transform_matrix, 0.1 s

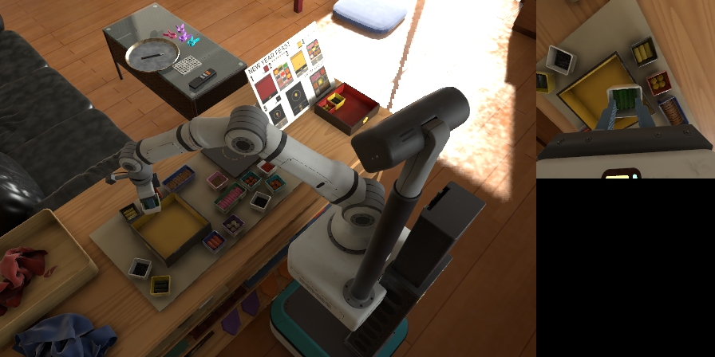R 590 386 152, 0 1 -100, 90 -44 0, 34. Base. Camera -212 643 1308, 42 -41 -81, -70 -71 0
matrix: 0.435 0.900 0.005 0.590 0.900 -0.435 0.010 0.386 0.011 0.000 -1.000 0.152; gripper: 0.034
base: 0.000 0.000 0.000

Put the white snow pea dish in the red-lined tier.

matrix: 0.490 0.872 0.005 0.587 0.872 -0.490 -0.002 0.327 0.001 0.006 -1.000 0.152; gripper: 0.037
